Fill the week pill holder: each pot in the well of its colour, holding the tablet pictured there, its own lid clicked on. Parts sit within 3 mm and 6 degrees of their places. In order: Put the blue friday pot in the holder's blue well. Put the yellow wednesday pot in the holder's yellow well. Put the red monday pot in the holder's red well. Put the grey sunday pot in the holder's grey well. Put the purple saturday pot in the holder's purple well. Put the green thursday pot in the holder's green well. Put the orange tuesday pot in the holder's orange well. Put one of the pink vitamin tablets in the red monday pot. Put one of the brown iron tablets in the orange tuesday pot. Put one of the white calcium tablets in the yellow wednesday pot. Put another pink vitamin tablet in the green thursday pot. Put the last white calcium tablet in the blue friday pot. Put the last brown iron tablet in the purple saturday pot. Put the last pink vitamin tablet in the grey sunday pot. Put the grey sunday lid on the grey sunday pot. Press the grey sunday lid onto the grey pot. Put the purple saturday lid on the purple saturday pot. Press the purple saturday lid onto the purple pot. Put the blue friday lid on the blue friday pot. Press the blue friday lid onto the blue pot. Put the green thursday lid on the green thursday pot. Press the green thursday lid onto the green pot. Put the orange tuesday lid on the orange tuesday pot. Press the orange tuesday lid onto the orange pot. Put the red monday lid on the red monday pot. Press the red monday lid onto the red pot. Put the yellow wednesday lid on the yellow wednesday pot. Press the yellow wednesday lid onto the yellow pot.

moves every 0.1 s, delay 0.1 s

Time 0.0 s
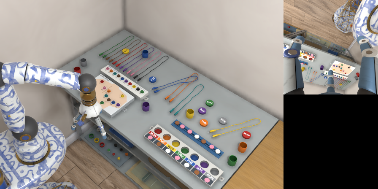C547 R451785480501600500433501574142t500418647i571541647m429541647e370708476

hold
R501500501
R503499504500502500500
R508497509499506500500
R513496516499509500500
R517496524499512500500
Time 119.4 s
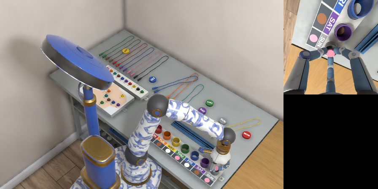C547 R595851468500600500567500574020t500481646i516509647m485508647e520759484

hold
hold
R500500501
R500499502
R500499502
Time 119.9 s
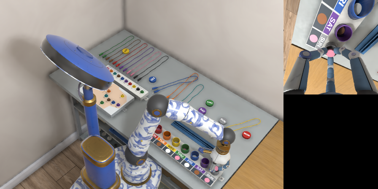C547 R595851468500600500567500574020t500481646i516509647m484508647e520759484

hold
hold
Rt500503499i496498498m504498498
Rt500501500i499499500m501499500
Rt500499500i501500500m499500500
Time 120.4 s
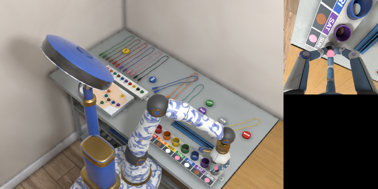C547 R595851469500600500567500574020t500481646i516509647m484508647e520759484

Rt500499500i501501500m499501500
Rt500498500i502501500m498501500
Rt500497500i502501500m498501500
Rt500495500i505503500m494503500
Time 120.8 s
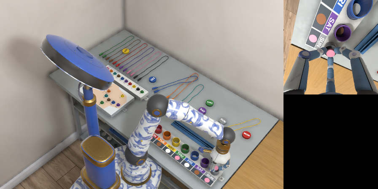C547 R595851468500600500567500574023t500480646i517509647m483509647e520759484

Rm495503500
Rt500497500
hold
Ri501501500
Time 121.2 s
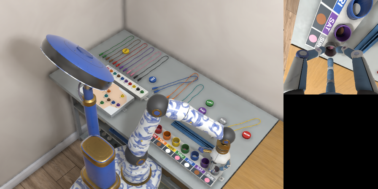C547 R595851468500600500567500574035t500474646i523513647m477513647e520759484

Rm500501500
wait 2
R505497506t500495500i504503500m496503500
R511494513t500489500i509506500m491505500
R517495520t500485500i513508500m486508500
R520498523500501500500t500483500i515509500m484509500
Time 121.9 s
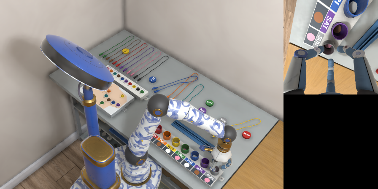C547 R598849472500600500567500574049t500467647i528516647m472516647e523760486

R518500521t500482500i516509500m484509500
R513500514t500482500i517509500m484509500
R506500507t500487500i513507499m488507499
R502500503
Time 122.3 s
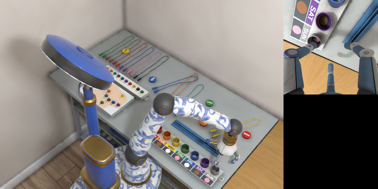C547 R604849479500600500568500573093t500444647i547527647m453527647e527762489

Rt500497500
Ri501501500m498501500
hold
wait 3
R499508500
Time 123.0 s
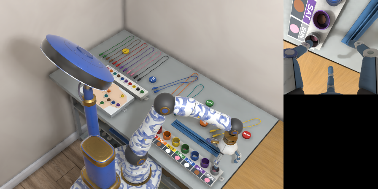C547 R605849480500600500568500573105t500440647i552530646m447530647e527762489

R498517500500499501500
R499521500
R500519499
R500514499
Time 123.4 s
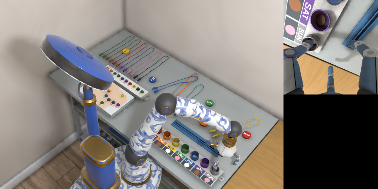C547 R604856480499600500567501574105t500440647i552530646m447530647e530763490

R500508500
R500504500
R501501500
R502501500
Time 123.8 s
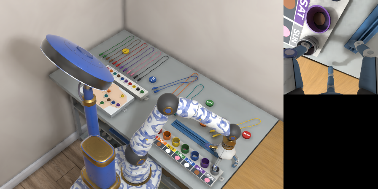C547 R604859480499600500567501574105t500439647i552530646m447530647e531763490

R502500500
R501498500500500499500
R500494500
R500486500
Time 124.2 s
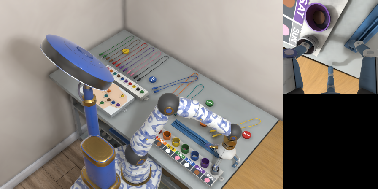C547 R605858480500600499567501574105t500439647i552530646m447530647e531763490

R500480500
R500479500
R499483500
R499490500
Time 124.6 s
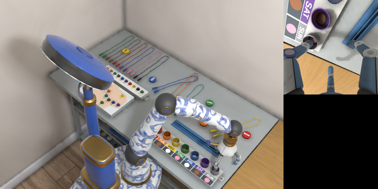C547 R605851480500600499567500574105t500439647i552530646m447530647e528762489

hold
hold
hold
hold
R489500510
